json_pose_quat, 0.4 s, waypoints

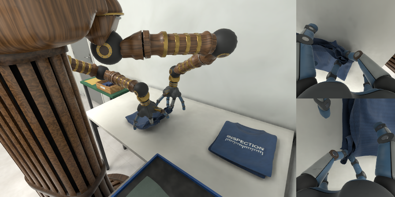R 504 -394 102, -11 13 -98, 88 47 -4, 1, tips 0 0 176, 116 0 177, 2 20 176, -116 0 177. L 326 -306 93, 25 -6 -97, -84 -52 -18, 1, tips 0 3 178, 115 0 177, -1 -18 179, -116 0 177. Base. Camera -422 -579 694, 83 31 -47, 31 -95 -8
{"right": {"position": [0.504, -0.394, 0.102], "rotation": [0.083, -0.514, -0.853, -0.028], "gripper": 0.001, "thumb": [0.000, 0.000, 0.176], "index": [0.116, 0.000, 0.177], "middle": [0.002, 0.020, 0.176], "ring": [-0.116, 0.000, 0.177]}, "left": {"position": [0.326, -0.306, 0.093], "rotation": [0.036, -0.862, 0.490, -0.124], "gripper": 0.001, "thumb": [0.000, 0.003, 0.178], "index": [0.115, 0.000, 0.177], "middle": [-0.001, -0.018, 0.179], "ring": [-0.116, 0.000, 0.177]}, "base": [0.000, 0.000, 0.000]}

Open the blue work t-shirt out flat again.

{"right": {"position": [0.543, -0.324, 0.222], "rotation": [0.043, -0.527, -0.847, -0.055], "gripper": 0.000, "thumb": [0.000, 0.019, 0.162], "middle": [0.000, -0.008, 0.158]}, "left": {"position": [0.369, -0.230, 0.222], "rotation": [0.025, -0.838, 0.516, -0.173], "gripper": 0.000, "thumb": [0.000, -0.017, 0.163], "middle": [0.000, 0.017, 0.156], "ring": [-0.116, 0.000, 0.176]}}
